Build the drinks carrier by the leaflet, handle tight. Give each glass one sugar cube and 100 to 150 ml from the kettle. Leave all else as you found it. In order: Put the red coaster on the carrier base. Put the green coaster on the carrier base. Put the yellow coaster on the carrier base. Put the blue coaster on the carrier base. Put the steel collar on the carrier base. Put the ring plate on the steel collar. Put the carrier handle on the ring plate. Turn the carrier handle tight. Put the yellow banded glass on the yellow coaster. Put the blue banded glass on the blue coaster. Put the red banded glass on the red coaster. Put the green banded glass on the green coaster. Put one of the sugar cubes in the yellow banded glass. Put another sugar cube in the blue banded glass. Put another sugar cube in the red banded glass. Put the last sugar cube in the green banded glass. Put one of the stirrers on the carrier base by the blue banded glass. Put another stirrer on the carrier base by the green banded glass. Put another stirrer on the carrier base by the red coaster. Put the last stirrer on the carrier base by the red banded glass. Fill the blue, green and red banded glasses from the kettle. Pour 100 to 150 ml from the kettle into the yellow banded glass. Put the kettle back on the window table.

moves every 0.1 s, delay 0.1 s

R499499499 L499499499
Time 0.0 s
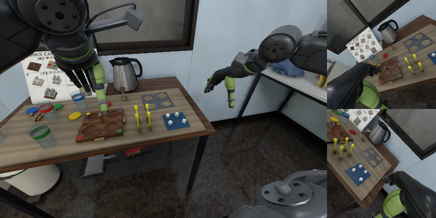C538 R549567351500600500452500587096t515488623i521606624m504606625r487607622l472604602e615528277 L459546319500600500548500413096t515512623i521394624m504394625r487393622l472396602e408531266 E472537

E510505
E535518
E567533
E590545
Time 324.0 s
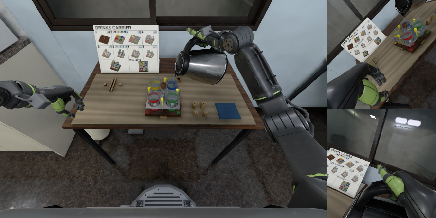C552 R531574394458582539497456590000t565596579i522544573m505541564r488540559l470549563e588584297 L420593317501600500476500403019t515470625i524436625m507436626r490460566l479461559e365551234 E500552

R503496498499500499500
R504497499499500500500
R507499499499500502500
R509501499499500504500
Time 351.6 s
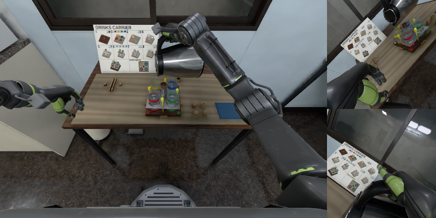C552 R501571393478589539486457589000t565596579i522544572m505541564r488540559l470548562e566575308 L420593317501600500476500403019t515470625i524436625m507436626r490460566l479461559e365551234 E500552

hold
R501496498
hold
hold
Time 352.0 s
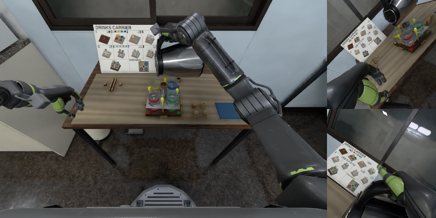C552 R501571393480590540485457589000t565596579i522544572m505541564r488540559l470548562e566575308 L420593317501600500476500403019t515470625i524436625m507436626r490460566l479461559e365551234 E500552

hold
hold
hold
hold
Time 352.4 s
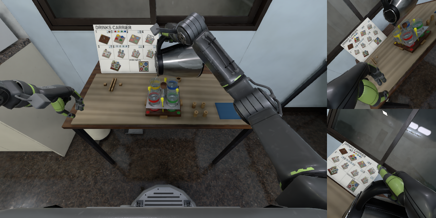C552 R500571393480590539485457589000t565596579i522544572m505541564r488540559l470548562e566575308 L420593317501600500476500403019t515470625i524436625m507436626r490460566l479461559e365551234 E500552

hold
hold
hold
hold
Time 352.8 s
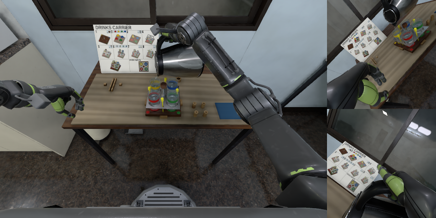C552 R501571393480590539485457589000t565596579i522544572m505541564r488540559l470548562e566575308 L420593317501600500476500403019t515470625i524436625m507436626r490460566l479461559e365551234 E500552

hold
hold
hold
hold
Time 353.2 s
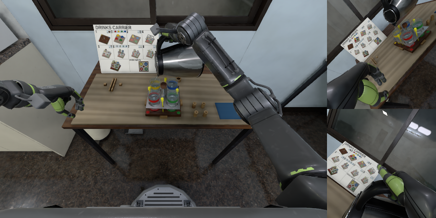C552 R501571393480590539485457589000t565596579i522544572m505541564r488540559l470548562e566575308 L420593317501600500476500403019t515470625i524436625m507436626r490460566l479461559e365551234 E500552

hold
hold
hold
hold
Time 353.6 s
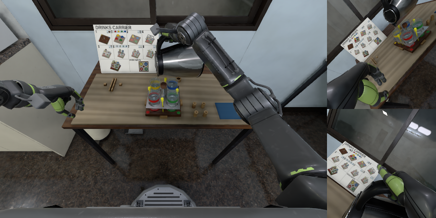C552 R501571393480590539485457589000t565596579i522544572m505541564r488540559l470548562e566575308 L420593317501600500476500403019t515470625i524436625m507436626r490460566l479461559e365551234 E500552

hold
hold
hold
hold
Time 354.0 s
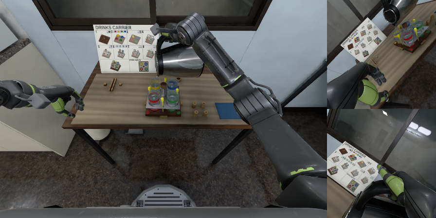C552 R501571393480590539485457589000t565596579i522544572m505541564r488540559l470548562e566575308 L420593317501600500476500403019t515470625i524436625m507436626r490460566l479461559e365551234 E500552

hold
hold
hold
hold
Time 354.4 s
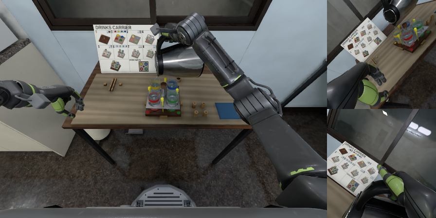C552 R501571393480590539485457589000t565596579i522544572m505541564r488540559l470548562e566575308 L420593317501600500476500403019t515470625i524436625m507436626r490460566l479461559e365551234 E500552

hold
hold
hold
hold
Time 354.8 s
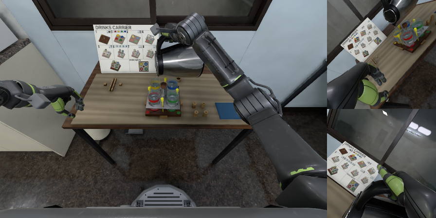C552 R501571393480590539485457589000t565596579i522544572m505541564r488540559l470548562e566575308 L420593317501600500476500403019t515470625i524436625m507436626r490460566l479461559e365551234 E500552

hold
hold
hold
hold
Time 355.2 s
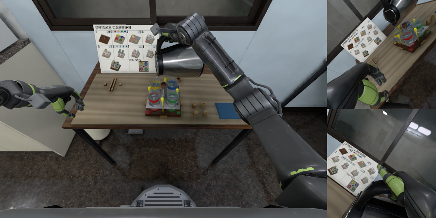C552 R501571393480590539485457589000t565596579i522544572m505541564r488540559l470548562e566575308 L420593317501600500476500403019t515470625i524436625m507436626r490460566l479461559e365551234 E500552

hold
hold
hold
hold
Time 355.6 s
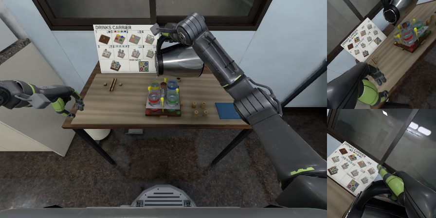C552 R501571393480590539485457589000t565596579i522544572m505541564r488540559l470548562e566575308 L420593317501600500476500403019t515470625i524436625m507436626r490460566l479461559e365551234 E500552

hold
hold
hold
hold
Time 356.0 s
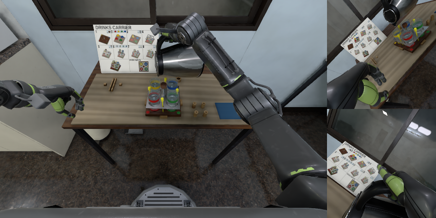C552 R501571393480590539485457589000t565596579i522544572m505541564r488540559l470548562e566575308 L420593317501600500476500403019t515470625i524436625m507436626r490460566l479461559e365551234 E500552

hold
hold
hold
hold
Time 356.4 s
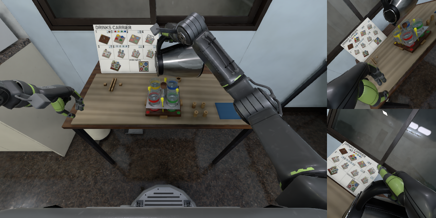C552 R501571393480590539485457589000t565596579i522544572m505541564r488540559l470548562e566575308 L420593317501600500476500403019t515470625i524436625m507436626r490460566l479461559e365551234 E500552

hold
hold
hold
hold
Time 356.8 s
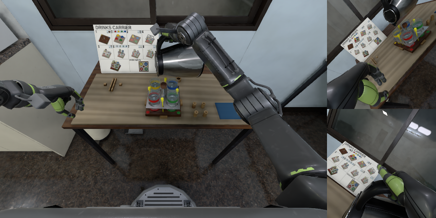C552 R501571393480590539485457589000t565596579i522544572m505541564r488540559l470548562e566575308 L420593317501600500476500403019t515470625i524436625m507436626r490460566l479461559e365551234 E500552

R501496498500500498500
R503497498500500499500
R505498498500500500500
R508499499499500502500
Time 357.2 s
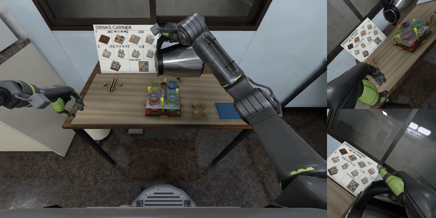C552 R501571393479589540486457589000t565596579i522544572m505541564r488540559l470548562e566575308 L420593317501600500476500403019t515470625i524436625m507436626r490460566l479461559e365551234 E500552

R509498499499500504500
R510499499499500505500
R509500499498500505500
R508499500499500503500e506502497
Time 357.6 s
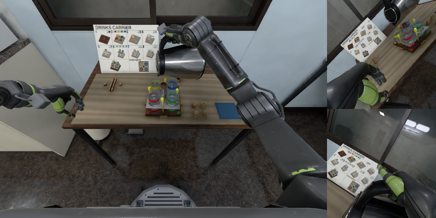C552 R504572394472588538489457590000t565596579i522544572m505541564r488540559l470548562e569578307 L420593317501600500476500403019t515470625i524436625m507436626r490460566l479461559e365551234 E500552

R505498499499500501500e505499498
R508497498499500501500e506500498
R513494496499501502500e509502496
R524491494499501505500e518503493
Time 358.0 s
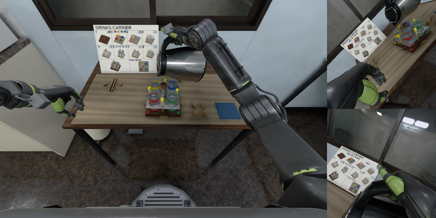C552 R506573394466586537492458590000t565596579i522544572m505541564r488540559l470548562e572579305 L420593317501600500476500403019t515470625i524436625m507436626r490460566l479461559e365551234 E500552

R534488492499501509500e525506489
R543488491498502512500e530509484
R546488489498503514500e531509482
R546490489498503515500e530510480
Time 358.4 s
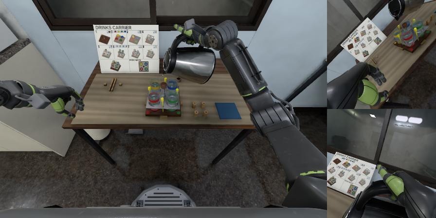C552 R519570392454581537501459591000t565596579i522544572m505541564r488540559l470548562e582583301 L420593317501600500476500403019t515470625i524436625m507436626r490460566l479461559e365551234 E500552

R544493490497502515500e526511479
R541495490497502515500e523511479
R538496490498503515500e521511478
R535499490498503516500e518511478
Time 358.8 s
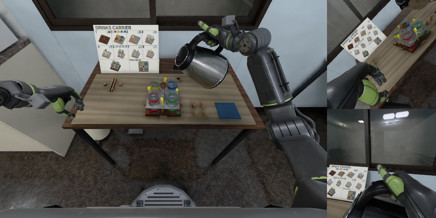C552 R537567388436568537514463592000t565596579i522544572m505541564r488540559l470548562e593588292 L420593317501600500476500403019t515470625i524436625m507436626r490460566l479461559e365551234 E500552

R533501490498502516500e515511479
R530504491498502515500e512512480
R528505491498502516500e509513480
R525506491497502516500e506513480
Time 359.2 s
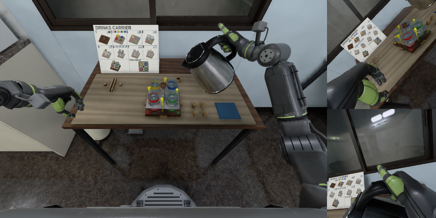C552 R551568385423551538526471592000t565596579i522544573m505541564r488540559l470548562e600594282 L420593317501600500476500403019t515470625i524436625m507436626r490460566l479461559e365551234 E500552

R522507491497502516500e504513481
R520508491498503516500e502514482
R518510491498503516500e500515482
R515511491498502517500e497516483
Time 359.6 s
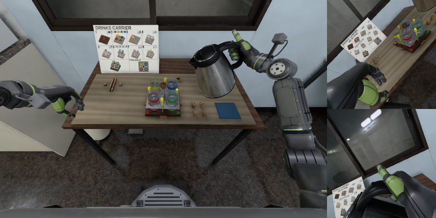C552 R561572381414531540536482592000t565596579i522544573m505541564r488540559l470548562e602601274 L420593317501600500476500403019t515470625i524436625m507436626r490460566l479461559e365551234 E500552

R512511492497502517500e494516484
R509510492497502515500e494514486
R507508493498502513500e494512488
R505506495499501510500e495509491
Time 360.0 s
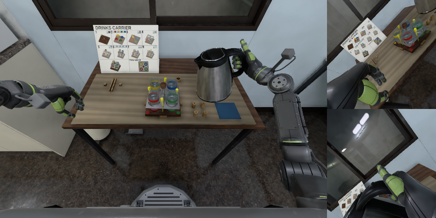C552 R567577378410511542542494591000t565596579i522544573m505541564r488540558l470548562e600607267 L420593318501600500476500403019t515470625i524436625m507436626r490460566l479461559e365551234 E500552

R503502496499501507500e496505495
R501499498499500505500e498502497
hold
R500498499499500502500
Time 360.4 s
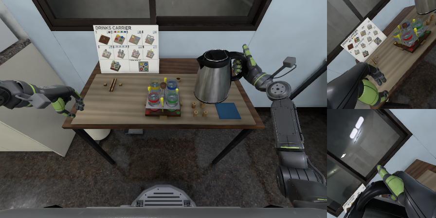C552 R568579377410502544544499590000t565596579i522544573m505541564r488540558l470549561e598610264 L420593318501600500476500403019t515470625i524436625m507436626r490460566l479461559e365551234 E500552

hold
R500497498499500502500
hold
hold
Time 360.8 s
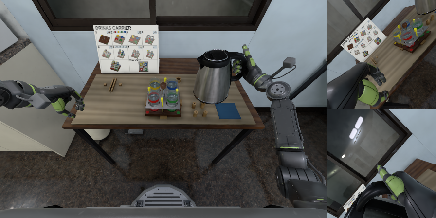C552 R568579377410501544544500590000t565596579i522544573m505541564r488540558l470549561e598610264 L420593318501600500476500403019t515470625i524436625m507436626r490460566l479461559e365551234 E500552

hold
hold
R499497499
hold
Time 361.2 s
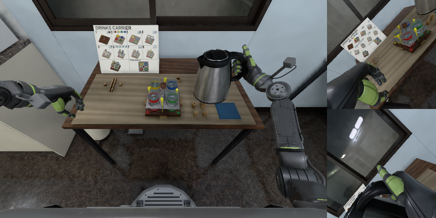C552 R568579377410501544544500590000t565596579i522544573m505541564r488540558l470549561e598610264 L420593318501600500476500403019t515470625i524436625m507436626r490460566l479461559e365551234 E500552

R499497499
hold
hold
hold
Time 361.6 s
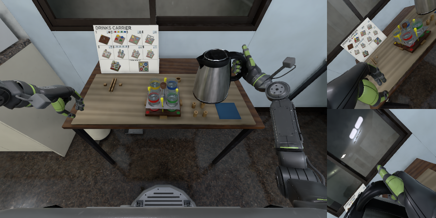C552 R568579377410501544544500590000t565596579i522544573m505541564r488540558l470549561e598610264 L420593318501600500476500403019t515470625i524436625m507436626r490460566l479461559e365551234 E500552

B502500501
B509498503
B519496506
R501499502499500502500 B528494510
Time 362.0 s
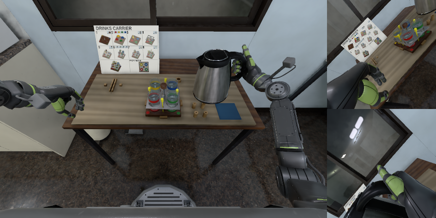C552 R568579378410501544544500590000t565596579i522544573m505541564r488540558l470549561e598610266 L420593318501600500476500403019t515470625i524436625m507436626r490460566l479461559e365551236 E500552

B537493513
B544492516
B550491518
B555489519
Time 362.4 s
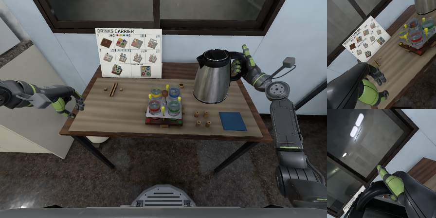C552 R568579378410500544544500590000t565596579i522544573m505541564r488540558l470549561e598610265 L420593318501600500476500403019t515470625i524436625m507436626r490460566l479461559e365551235 E500552

R500498500 B559489520
B560489521
B559489521
B558489521
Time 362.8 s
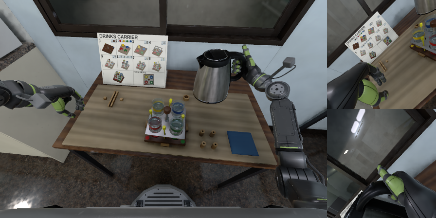C552 R568579378410500544544500590000t565596579i522544573m505541564r488540558l470549561e597610264 L420593318500600500476500403019t515470625i524436625m507436626r490460566l479461559e365551234 E500552

B555490519
B550491517
B543492515
B535493513
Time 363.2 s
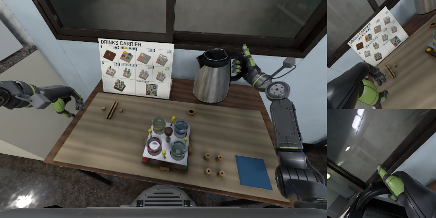C552 R568579377410500544544501590000t565596579i522544573m505541564r488540558l470549561e598610263 L420593317500600499476500403019t515470625i524436625m507436626r490460566l479461559e365551233 E500552

B527495510
B518497506
B508498503
hold
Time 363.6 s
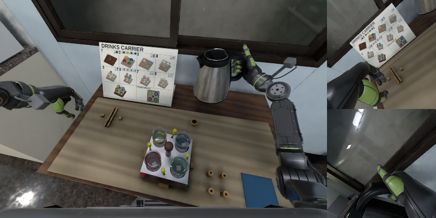C552 R568579377410500544544500590000t565596579i522544573m505541564r488540558l470549561e598610263 L420593317500600499476500403019t515470625i524436625m507436626r490460566l479461559e365551232 E500552

hold
hold
hold
hold
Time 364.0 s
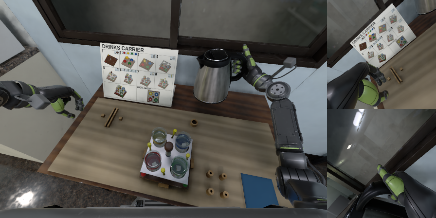C552 R568579377410500544544500590000t565596579i522544573m505541564r488540558l470549561e598610265 L420593317501600500476500403019t515470625i524436625m507436626r490460566l479461559e365551235 E500552

hold
hold
hold
R499501502500501503500
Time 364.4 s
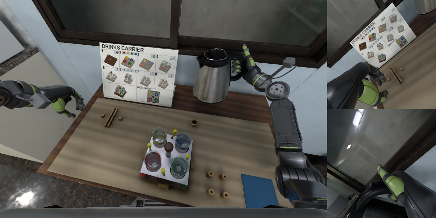C552 R568579377410500544544500590000t565596579i522544573m505541564r488540558l470549561e598610264 L420594317501600500476500403019t515470625i524436625m507436626r490460566l479461559e365551234 E500552

R498508508501502504500
R496517516501504507500
R495524521502505509500
R494529519502505508500
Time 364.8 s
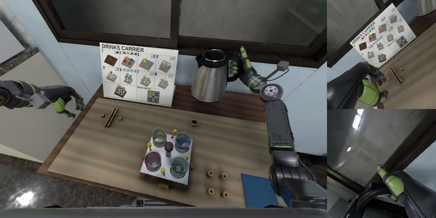C552 R567583382412495546546501589000t565596579i522544573m505541564r488540558l470549561e593613266 L420593318501600500476500403019t515470625i524436625m507436626r490460566l479461559e365551234 E500552

R496529515502505507500
R497527509501503505500
R498523503500501503500
R500515499
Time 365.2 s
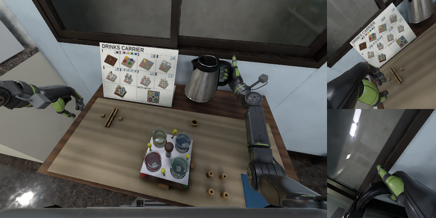C552 R565596389415486551551502586000t565596579i522544573m505541564r488540558l470549561e580617270 L420593317501600500476500403019t515470625i524436625m507436626r490460566l479461559e365551234 E500552

R500508498
R500502499
hold
hold
